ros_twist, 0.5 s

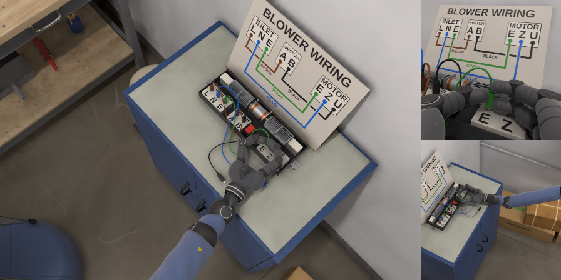R 980 -604 64, 99 10 -1, 10 -99 7, 3, tips 0 -15 159, 15 9 160, -15 13 160. Base. Camera 536 -736 1184, 28 23 -93, 64 -77 0

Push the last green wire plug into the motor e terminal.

twist: {linear: {x: -0.001, y: 0.000, z: -0.019}, angular: {x: 0.00, y: 0.00, z: 0.00}}
gripper: {position: 0.000}
thumb: {thumb_x: 0.000, thumb_y: 0.000, thumb_z: 0.000}
index: {index_x: 0.000, index_y: 0.000, index_z: 0.000}
middle: {middle_x: 0.000, middle_y: 0.000, middle_z: -0.002}
cmd_vel: {linear: {x: 0.000, y: 0.000}, angular: {z: 0.000}}
